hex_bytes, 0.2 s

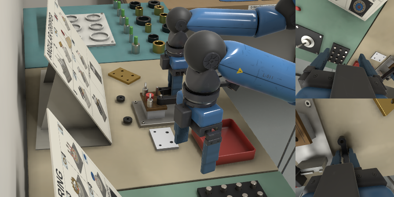R 108 754 1283, 0 100 1, -22 -1 97, 28. L 116 607 788, 0 100 0, -45 0 89, 94. Base. Camera 770, 2 52 85, 100 -4 0

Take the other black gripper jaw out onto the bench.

803801786800800800B42800800800800800800000800800800
